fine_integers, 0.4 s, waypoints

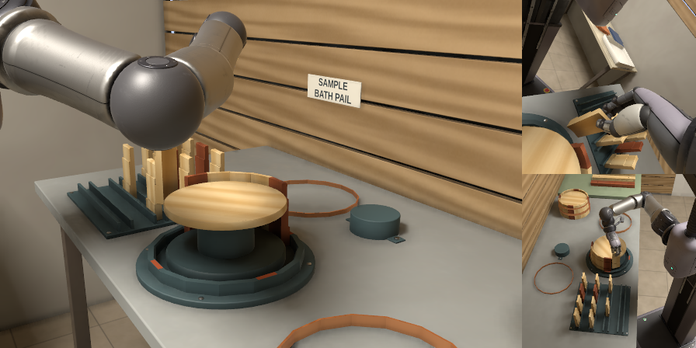R 282 -225 176, 0 8 -100, 4 100 8, 4, tips 12 30 104, 20 46 106, 5 46 106, -9 36 47. Base. Camera -395 -772 380, 84 46 -29, 48 -88 0
28171,-22510,17594,605,31376,1236,374,1244,2991,10446,1961,4634,10576,542,4616,10559,-906,3573,4669,0,0,0

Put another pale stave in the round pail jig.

27911,-23054,13479,1701,31340,1123,0,1426,4090,10056,1837,4109,10353,461,4179,10328,-909,3576,4662,-17,-11,0
